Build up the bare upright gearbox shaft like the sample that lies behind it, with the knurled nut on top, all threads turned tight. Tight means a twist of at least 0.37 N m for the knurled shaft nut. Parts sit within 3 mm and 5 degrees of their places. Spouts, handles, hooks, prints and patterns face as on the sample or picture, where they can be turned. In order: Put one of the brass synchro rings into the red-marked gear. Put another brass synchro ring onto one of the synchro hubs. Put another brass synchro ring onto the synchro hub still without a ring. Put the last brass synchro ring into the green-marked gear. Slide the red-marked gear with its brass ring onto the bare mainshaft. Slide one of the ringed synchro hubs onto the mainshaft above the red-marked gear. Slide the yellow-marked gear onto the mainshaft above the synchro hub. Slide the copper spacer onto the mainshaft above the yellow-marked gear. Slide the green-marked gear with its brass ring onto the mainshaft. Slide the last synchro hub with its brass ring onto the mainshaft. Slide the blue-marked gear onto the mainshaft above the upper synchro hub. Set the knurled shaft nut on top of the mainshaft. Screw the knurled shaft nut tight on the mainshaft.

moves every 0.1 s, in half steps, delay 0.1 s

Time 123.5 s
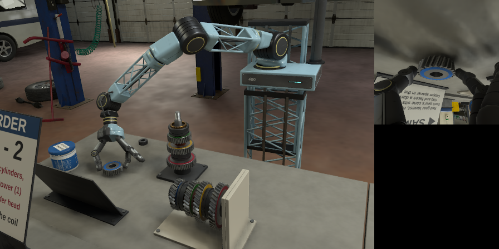C523 R408669542505582443600500509085t500444676i530624657m500552678r470622659e498545577

Rt500504500m500495500
Rt500505500m500501500
R500498500t500505500i500499501m500491499r500502498
Rt500517498i500494505m500473495r500499501
Rt500528495i500493506m500456488r500495504
R500496500t500531494i500492506m500453486r500492506
R500492500t500533493i500492506m500451485r500491507
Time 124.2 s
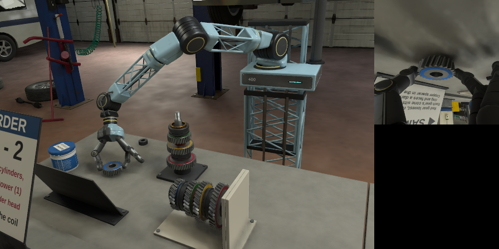C523 R408669542505582443600500509078t500447676i530620661m500549678r470620661e498545577

R502480501i500492506r500492506
R502464501i500492505r500492505
R506442501500498500500i500492505r500495503
R512422499i500492505r500496503
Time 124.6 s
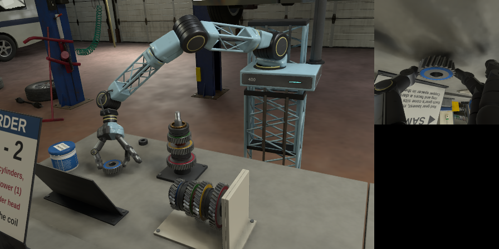C523 R408666542505582443600500509077t500448675i530610668m500549678r470609669e499542577

R527408496500496500500i500492505r500494503
R543402496500494500500i500492504r500496502
R560406494500490500500r500502499
R568410492500488500500i500496502
